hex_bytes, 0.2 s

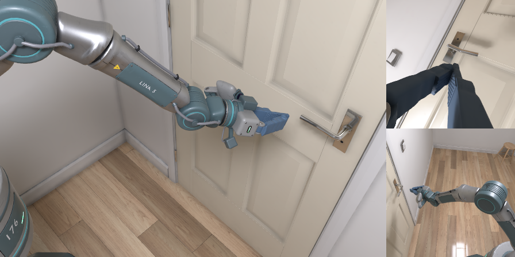R 224 683 652, 92 35 19, -27 19 94, 0. Camera 1782, 0 74 67, 100 0 0

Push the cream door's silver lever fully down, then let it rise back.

7B48E4A4380D6BB825FFC
